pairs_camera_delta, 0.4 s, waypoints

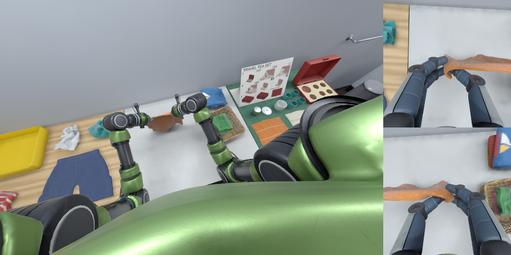R -75 -86 780, -13 0 99, 95 -30 12, 0, tips 0 -5 145, 12 5 146, -12 7 147. L -265 -37 755, -13 0 99, 97 -20 13, 0, tips 0 6 146, 12 -7 147, -12 -5 147. Base. Camera 1682, 0 -44 -90

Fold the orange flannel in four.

R: position x=+12 y=+46 z=+13 rotation rx=-5.8 ry=+1.6 rz=+1.4 grip=+1 thumb thumb_x=+0 thumb_y=+28 thumb_z=-18 index index_x=+0 index_y=-22 index_z=-12 middle middle_x=+0 middle_y=-24 middle_z=-13 | L: position x=+9 y=+47 z=+13 rotation rx=-5.0 ry=+1.4 rz=-2.9 grip=+1 thumb thumb_x=+0 thumb_y=-30 thumb_z=-19 index index_x=+0 index_y=+26 index_z=-14 middle middle_x=+0 middle_y=+22 middle_z=-12 | base forward=+0 left=+0 turn_left=+0.0
